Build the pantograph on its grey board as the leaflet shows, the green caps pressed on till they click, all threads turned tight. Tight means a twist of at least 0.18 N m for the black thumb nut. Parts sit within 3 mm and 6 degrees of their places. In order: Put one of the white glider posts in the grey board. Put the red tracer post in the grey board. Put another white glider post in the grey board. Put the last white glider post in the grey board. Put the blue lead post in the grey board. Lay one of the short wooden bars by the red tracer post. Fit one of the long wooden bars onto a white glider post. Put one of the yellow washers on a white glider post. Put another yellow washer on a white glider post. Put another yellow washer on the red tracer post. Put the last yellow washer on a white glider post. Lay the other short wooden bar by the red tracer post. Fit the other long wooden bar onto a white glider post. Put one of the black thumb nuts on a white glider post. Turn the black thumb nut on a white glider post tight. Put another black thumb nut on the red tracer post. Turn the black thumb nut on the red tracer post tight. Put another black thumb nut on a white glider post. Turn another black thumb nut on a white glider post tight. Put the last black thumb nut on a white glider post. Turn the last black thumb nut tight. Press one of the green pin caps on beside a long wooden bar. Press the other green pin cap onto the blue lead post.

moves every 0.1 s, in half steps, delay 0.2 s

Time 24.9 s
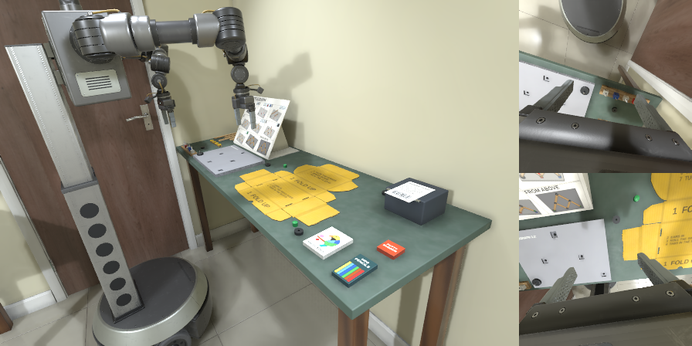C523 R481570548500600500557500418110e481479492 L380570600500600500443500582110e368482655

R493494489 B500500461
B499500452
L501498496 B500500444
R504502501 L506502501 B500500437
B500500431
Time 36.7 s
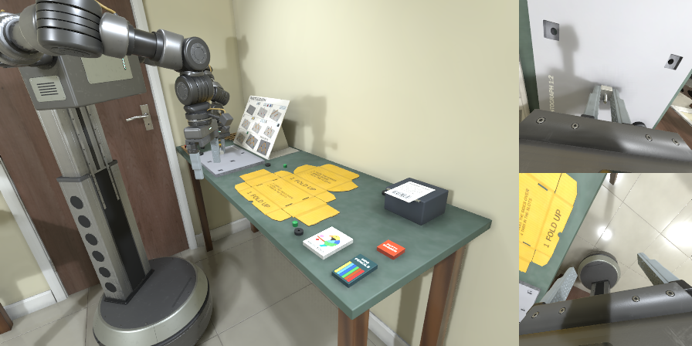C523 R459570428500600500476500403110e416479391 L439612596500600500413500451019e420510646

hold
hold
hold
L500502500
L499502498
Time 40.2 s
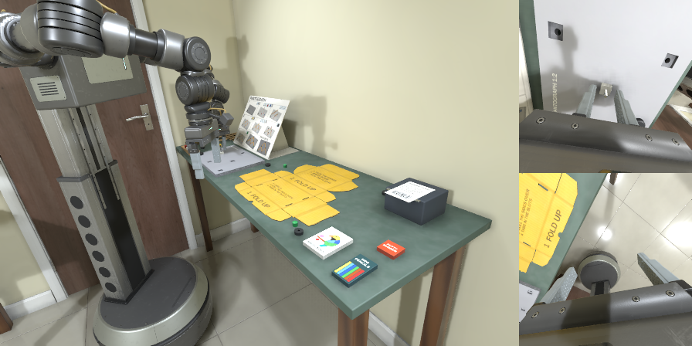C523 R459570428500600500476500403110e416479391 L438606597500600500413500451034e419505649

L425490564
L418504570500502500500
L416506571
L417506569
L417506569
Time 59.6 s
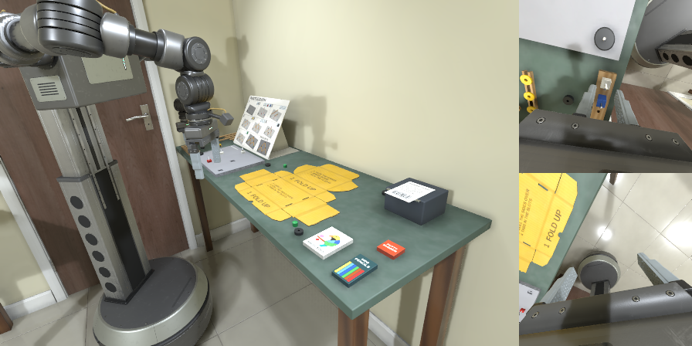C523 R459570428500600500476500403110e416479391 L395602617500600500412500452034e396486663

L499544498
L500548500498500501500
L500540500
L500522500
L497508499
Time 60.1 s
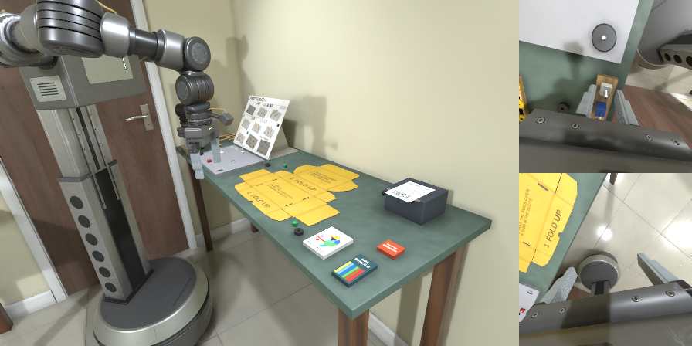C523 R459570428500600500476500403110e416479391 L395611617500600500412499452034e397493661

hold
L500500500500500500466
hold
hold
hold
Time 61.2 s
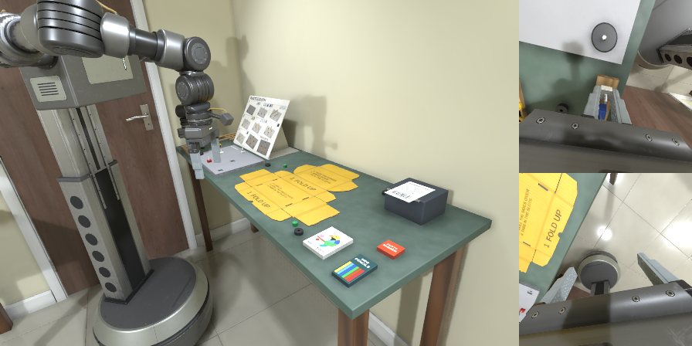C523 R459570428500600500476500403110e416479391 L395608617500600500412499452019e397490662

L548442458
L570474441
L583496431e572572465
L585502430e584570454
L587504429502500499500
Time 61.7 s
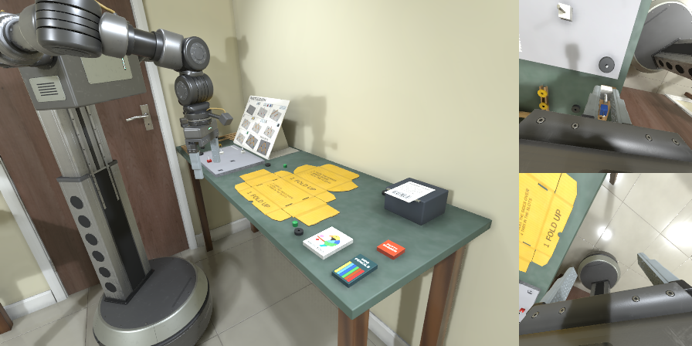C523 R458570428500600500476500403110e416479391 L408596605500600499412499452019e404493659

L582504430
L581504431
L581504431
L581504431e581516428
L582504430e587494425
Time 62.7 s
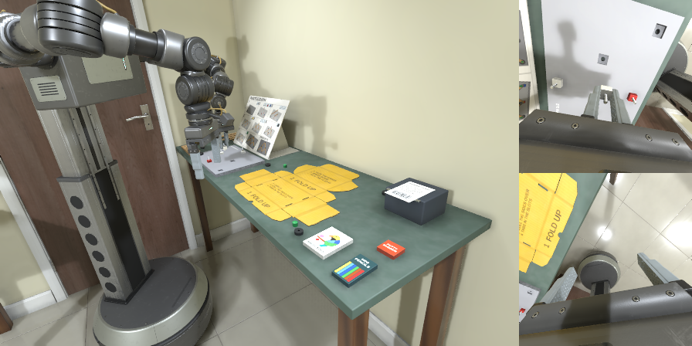C523 R459570428500600500476500403110e416479391 L452599568499600500413499451019e444506624

L514542488
L502526499
hold
hold
hold
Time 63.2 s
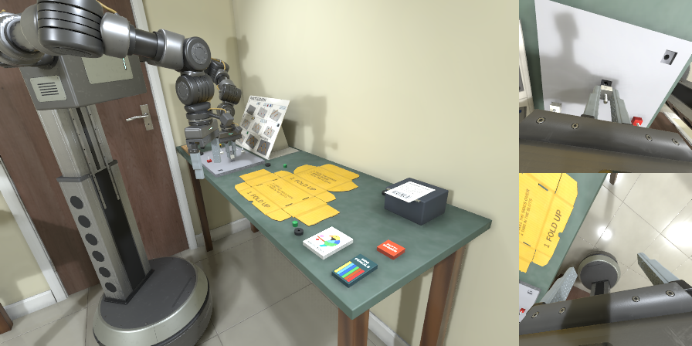C523 R459570428500600500476500403110e416479391 L456608565500600500413500451019e446511618

hold
L501504497
L502506495
L502508495
L502510495
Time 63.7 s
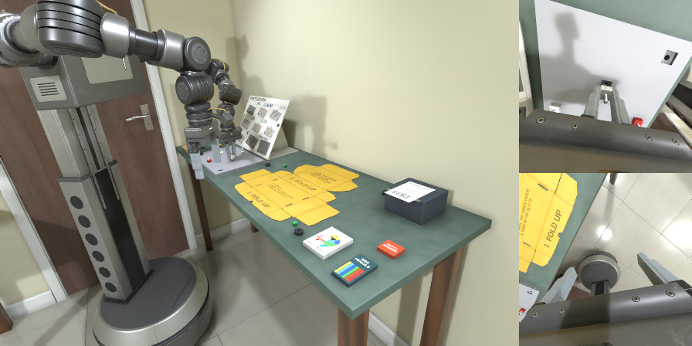C523 R459570428500600500476500403110e416479391 L456609564500600500413500451019e446512618

L503510496
L502510499
L500512500
L498512501
L500510500
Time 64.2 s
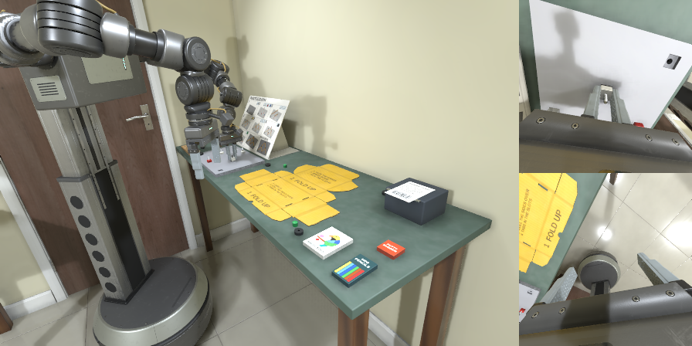C523 R459570428500600500476500403110e416479391 L457611564500600500413500451019e446513616

L500510500
hold
hold
L499504498500500500515
hold
hold
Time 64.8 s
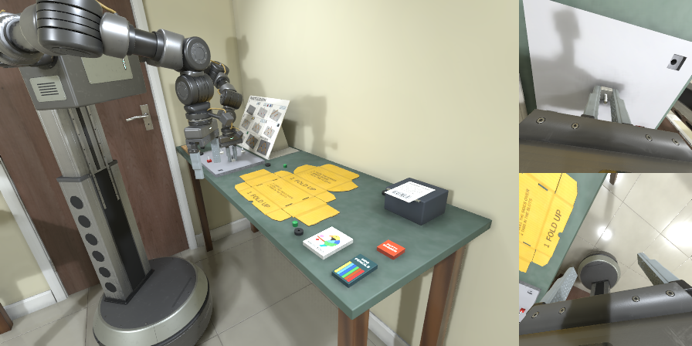C523 R459570428500600500476500403110e416479391 L457613564500600500413500451019e446514616

L502502504
L502498504
L502478504
L498452501
L487430509
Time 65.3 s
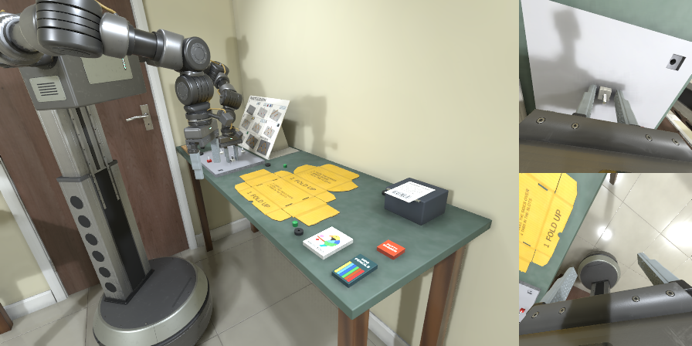C523 R459570428500600500476500403110e416479391 L457613564500600500413500451034e446513617

L472424524500496500500
L455448543500474500500
L439480559500450500500
L425502571500440500500
L417506578500440500500
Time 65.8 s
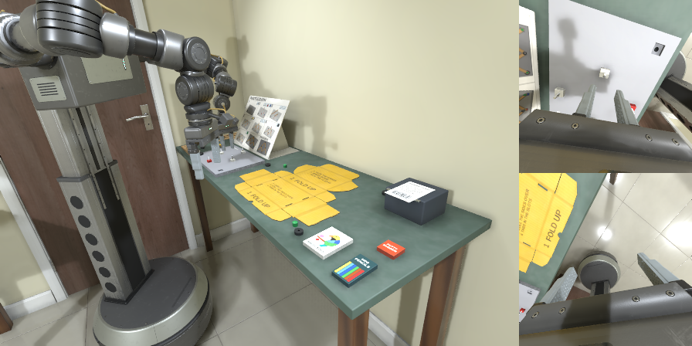C523 R459570428500600500476500403110e416479391 L450598570500600500419500441034e441506628

L412506580501442502500e431484574
L410506581501442502500e425476575
L414506579500442500500
L412508580500442500500
L412508580500442500500
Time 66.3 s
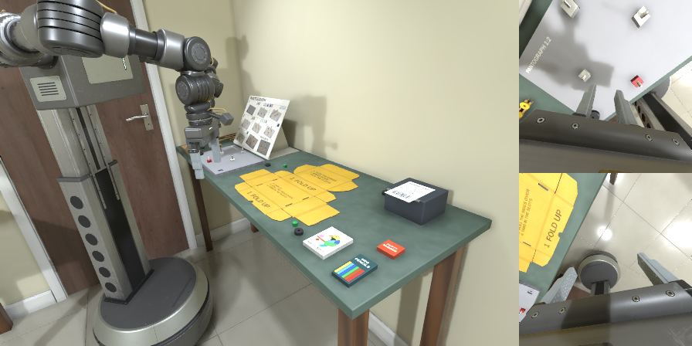C523 R459570428500600500476500403110e416479391 L427599591500600500462500407034e422502648

L412506580498442501500
L414506579498444501500
L417506577500446500500
L423504572500448500500
L434504563500454500500
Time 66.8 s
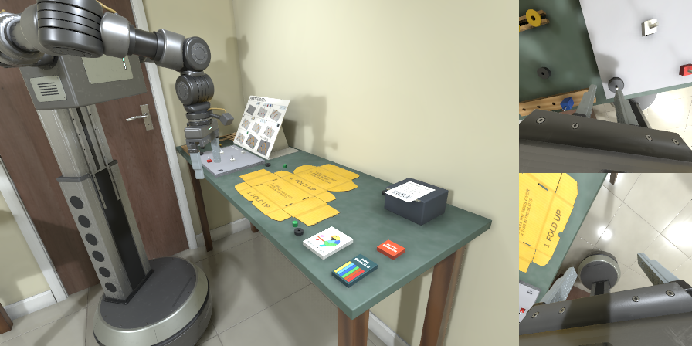C523 R459570428500600500476500403110e416479391 L404601612500600500515500401034e399488662

L451504548499466498500
L467502532499478498500
L480500518500486500500
L490500510500492500500
L493502504
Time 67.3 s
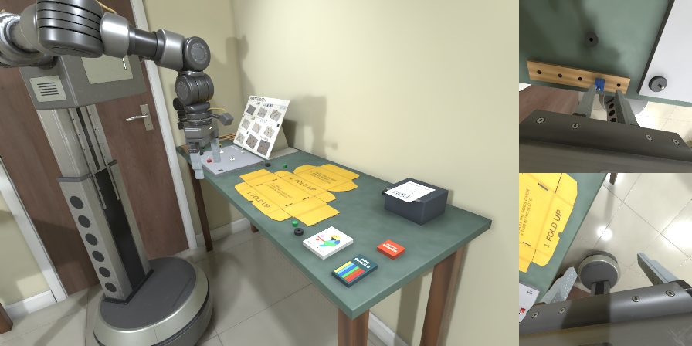C523 R459570428500600500476500403110e416479391 L390602625500600500546500411034e392480664

hold
L499500498500500500500
hold
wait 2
L503522501
L501544502
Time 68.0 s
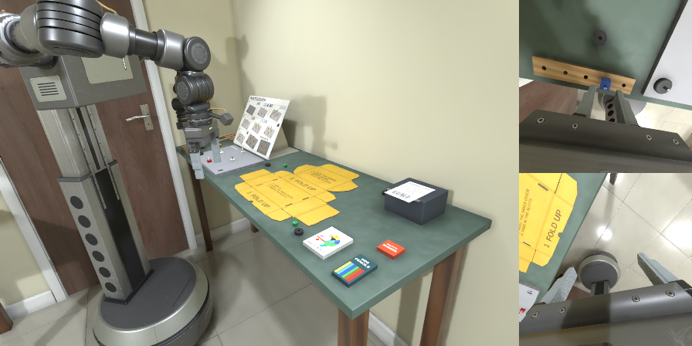C523 R459570428500600500476500403110e416479391 L389602626500600500548500412034e391480664

L501550502
L501540502
L500524500
hold
hold
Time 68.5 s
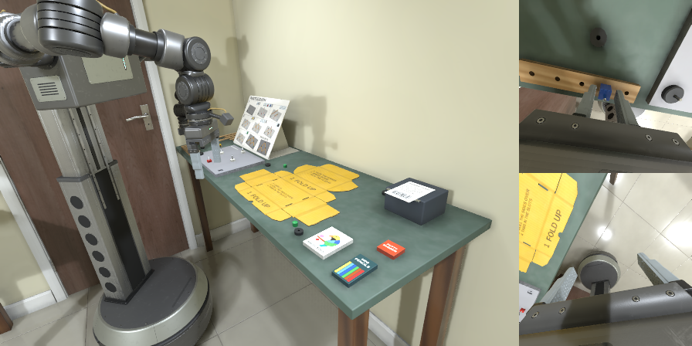C523 R459570429500600500476500403110e416479391 L390612627500600500548500412034e395489663

L498498501500500500466
hold
L501500502
hold
hold
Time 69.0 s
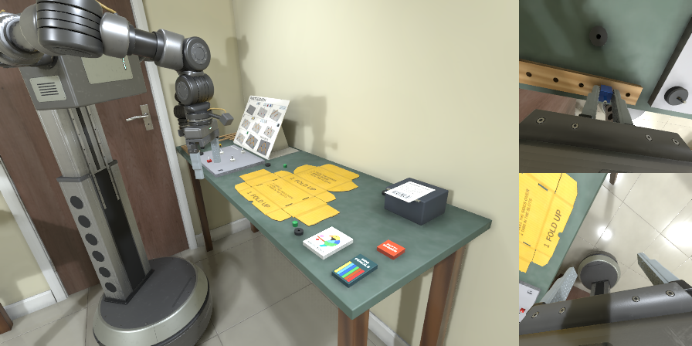C523 R459570428500600500476500403110e416479391 L389612627500600500548500412019e395489663

hold
E509500
E533501
E565502
E593503
E603503
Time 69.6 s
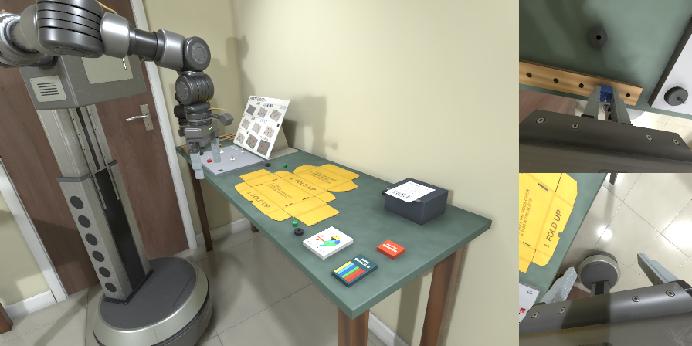C523 R459570428500600500476500403110e416479391 L390612627500600500548500412019e395489663

E592503
E563502
hold
hold
hold
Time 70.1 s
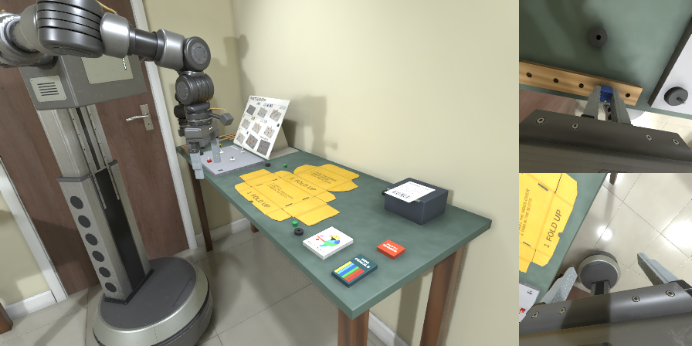C523 R459570428500600500476500403110e416479391 L390612627500600500548500412019e395489663

hold
hold
hold
L500476500
L500450498
L507428486
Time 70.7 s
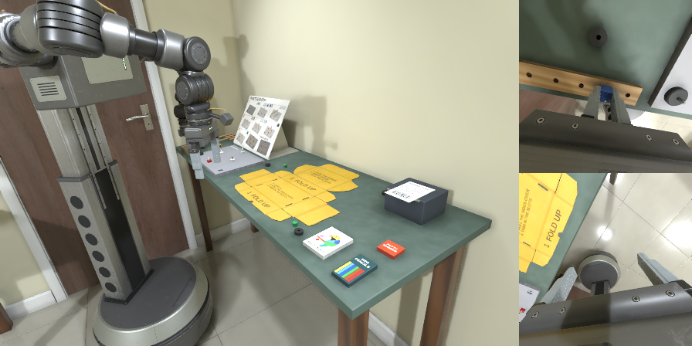C523 R459570428500600500476500403110e416479391 L390612627500600500548500412019e395487663

L518420469
L533442442
L549474417
L557496407
L559504405e589594457
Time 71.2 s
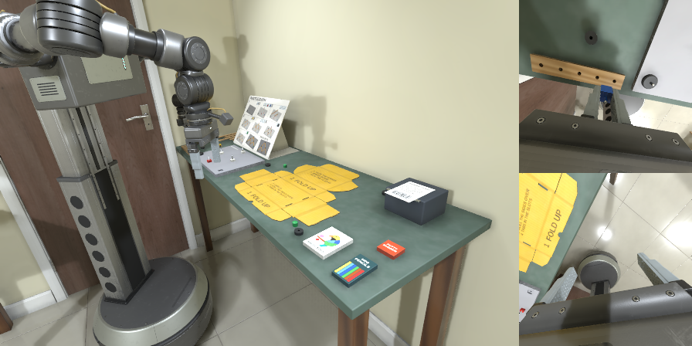C523 R458570428500600500476500403110e416479391 L394596618501600500548500412019e394482664

L559504405
L557502405
L555502407
L557504405502498500500
L555504407e619530389
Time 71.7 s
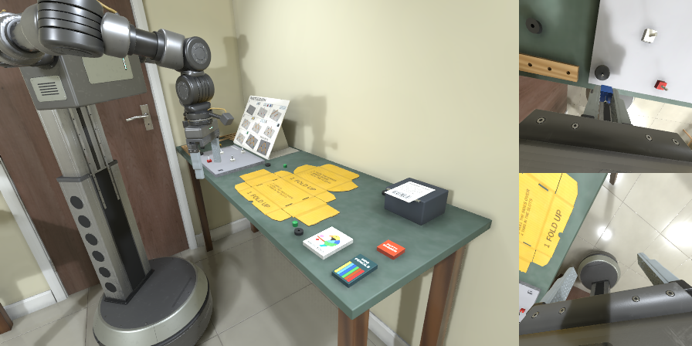C523 R459570428500600500476500403110e416479391 L410596593500600499548499412019e420504648

L555504407e617502382
L557502405e605488382
L555502405e584486389
L555502407e564490397
L555502407e547496405
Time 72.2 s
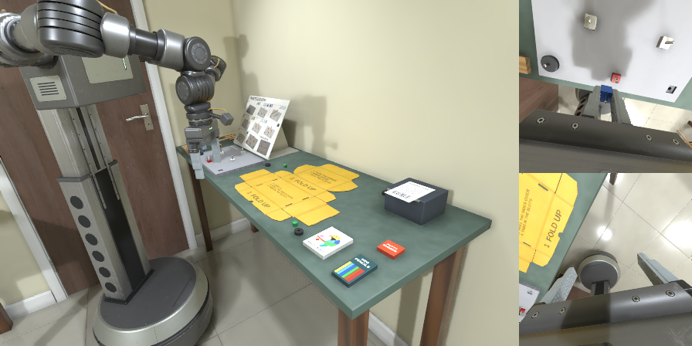C523 R459570428500600500476500403110e416479391 L425597567500600500548500412019e448506618

L555504405e546484402
L555506407e539482404
L551520419
L540536432
L522546459
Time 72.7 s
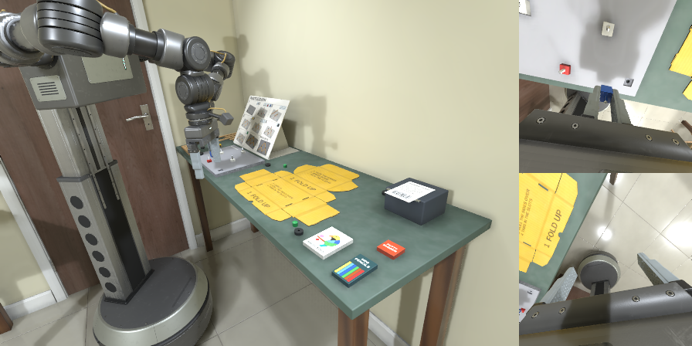C523 R459570428500600500476500403110e416479391 L440599543500600500548500412019e459504593

L509544482
L502528498
hold
hold
hold
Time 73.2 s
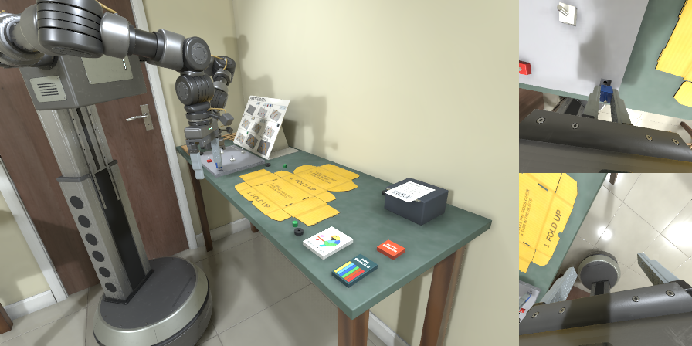C523 R459570428500600500476500403110e416479391 L445608535500600500548500413019e458510588

hold
L502502502
L502506504
L504508504
L504510502
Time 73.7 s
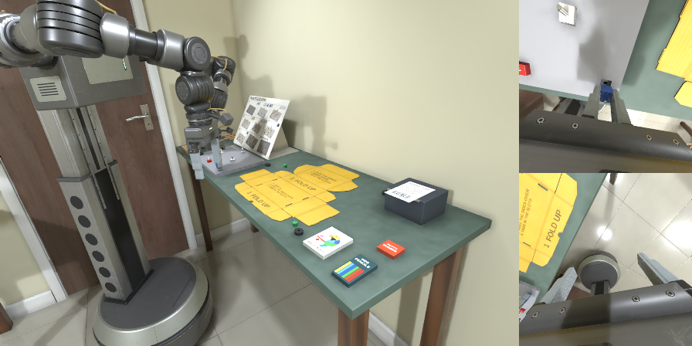C523 R459570428500600500476500403110e416479391 L445608536500600500548500412019e458510588

L502510500
L500510500
L500510500
L500512500
L500512500
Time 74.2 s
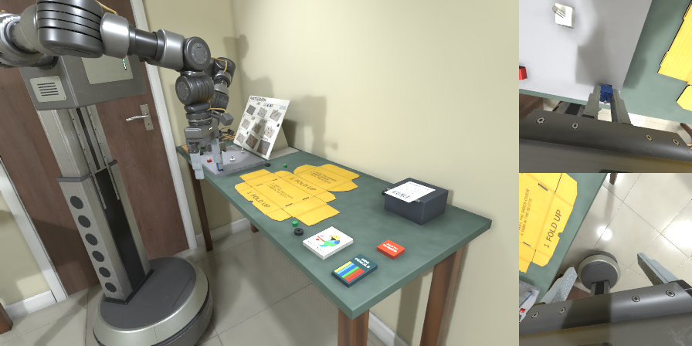C523 R459570428500600500476500403110e416479391 L445611536500600500548500413019e457512588

L500500500
hold
L500494500
hold
hold
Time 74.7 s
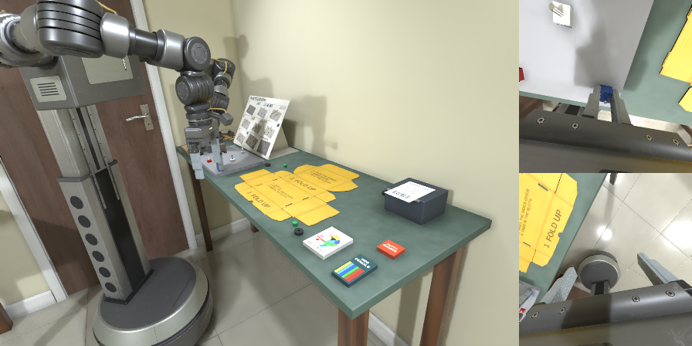C523 R459570428500600500476500403110e416479391 L445612536500600500548500412019e457512588

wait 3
L498502500
hold
L500502498
hold
L502500500
hold
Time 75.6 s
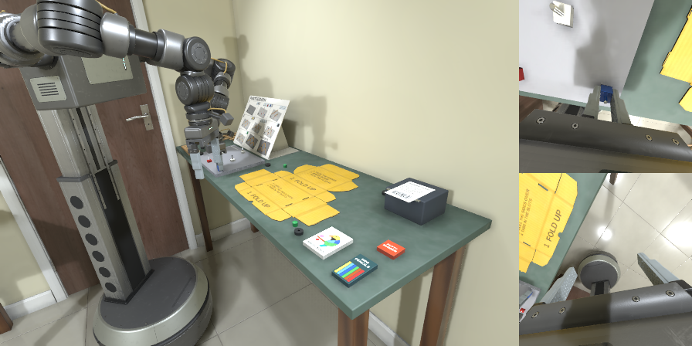C523 R459570428500600500476500403110e416479391 L445612536500600500548500413019e457513588

L500498502
hold
hold
L498500500
hold
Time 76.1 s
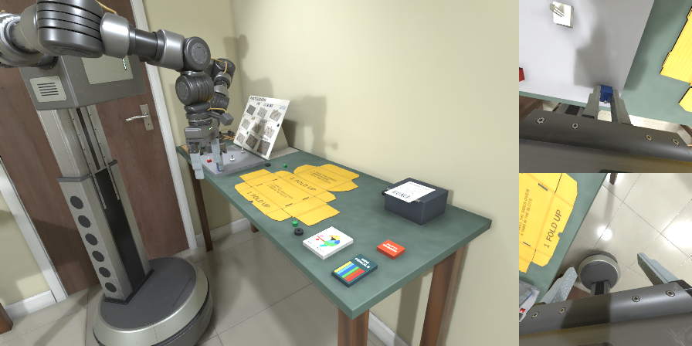C523 R459570428500600500476500403110e416479391 L445612536500600500548500413019e457512588

L500502498
L500506500
L500508500
L500506500
L500504500
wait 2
L500502500
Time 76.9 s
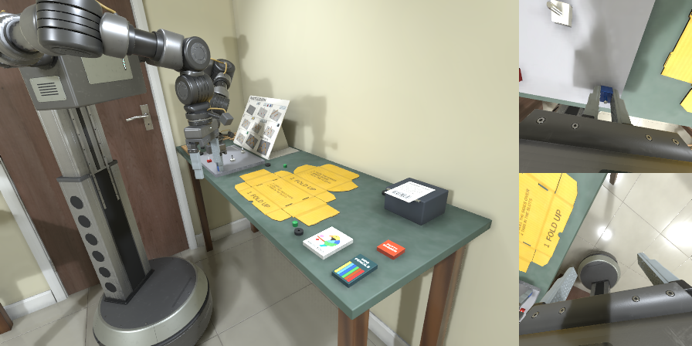C523 R459570428500600500476500403110e416479391 L445613536500600500548500412019e457513588

L500500500500498500515
hold
L500500500500500500500
hold
L498496500
L500474500
L500448504500500500495
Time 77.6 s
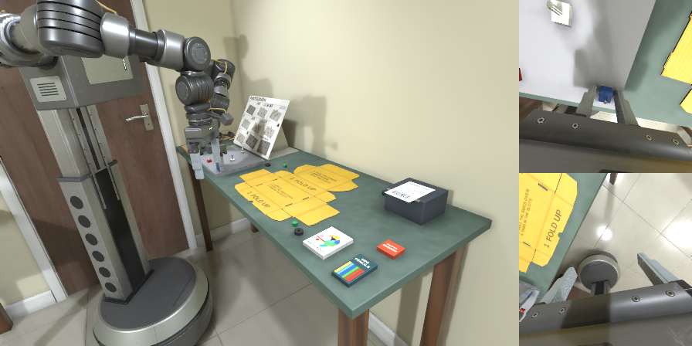C523 R459570428500600500476500403110e416479391 L445613536500600500549500413034e457513588

L501430526
L499428552
L499454582498500500500
L500486604496500498500
L499504616e453482626
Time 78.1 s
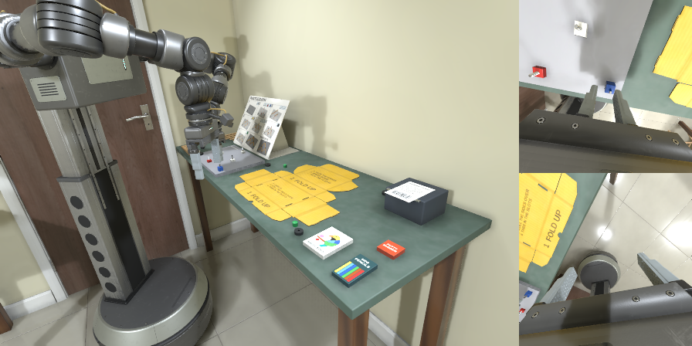C523 R459570428500600500476500403110e416479391 L445598543500600500549499413029e457503600

L499506618498498500500e443480619
L501504616498498498500e433478618
L500504614496500498500e424476612
L499504616
L499504616498500498500
